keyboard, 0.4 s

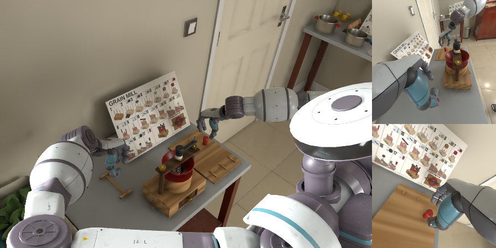R 222 1137 1279, 1 100 0, -59 1 80, 44, tips 21 26 153, 34 90 154, 9 91 154. L -129 988 878, 29 95 -8, -27 0 -96, 14, tips 24 -34 133, 26 -83 135, 9 -54 93. Base. Camera 1992, 7 65 76, 99 -11 0

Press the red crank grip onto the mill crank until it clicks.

R> d2 f13 w5 x1
